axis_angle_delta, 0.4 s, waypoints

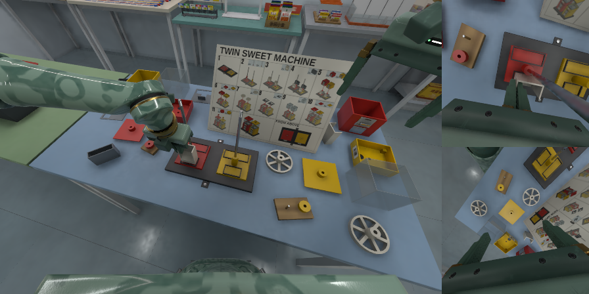R 420 -289 303, -1 1 -100, 75 67 0, 110. L 467 130 87, 17 -5 -98, -27 -96 0, 2. Base. Head 0 54. Camera 177 0 495, 59 0 -81, 0 -100 0

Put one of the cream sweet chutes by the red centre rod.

right position: 0.0 0.0 0.0
left position: 0.0 0.0 -0.8; rotation: -0.54 -0.82 0.16 0.1; gripper: 0.0
base: 0.0 0.0 0.0
